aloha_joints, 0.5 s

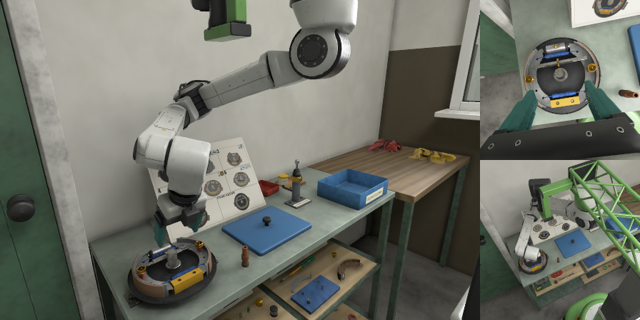R joints -20 74 -110 119 -129 102 142, 473 322 963, 43 0 -90, 1 -100 0, 80. Torso joints 558. Base. Camera -78 554 1313, 76 -59 -29, -62 -78 -3
[-0.344, 1.293, -1.912, 2.082, -2.253, 1.782, 2.484, 0.85, 0.558, 0.000, 0.000, 0.000]

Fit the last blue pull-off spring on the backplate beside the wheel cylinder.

done
